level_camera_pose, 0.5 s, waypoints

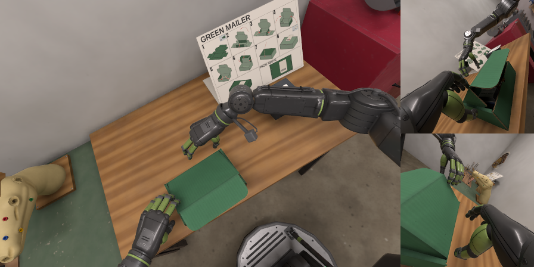R -97 608 253, -23 97 -10, -89 -25 -38, 80, tips 15 -1 124, 23 94 126, 6 94 126, -10 41 66, -22 39 60. L -181 602 59, 17 85 50, -27 53 -81, 55, tips 15 -11 125, 21 -79 125, 4 -82 125, -13 -83 121, -28 -85 109. Base. Camera 729, -15 88 46, 99 17 0
R476652313477597490411475462080t500500500i500500500m500500500r500500500l500500500 L455650265517585550473553419055t500500500i500500500m500500500r500500500l500500500 B500500500

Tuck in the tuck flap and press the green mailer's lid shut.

R468665311484598492412482456080t501500500r500500499l500500499 L458626265517585550473553419056i500497500 B500501500
